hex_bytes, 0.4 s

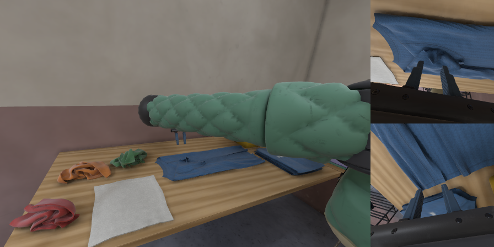R 489 408 1082, 12 95 -28, -5 29 96, 38. L 3 414 974, 18 88 -43, 95 -5 31, 36. Base. Camera 531, 2 28 96, 100 -7 0

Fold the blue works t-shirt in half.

9665F269C6AB89BA38A7C7547186A28429739E1A28800800800
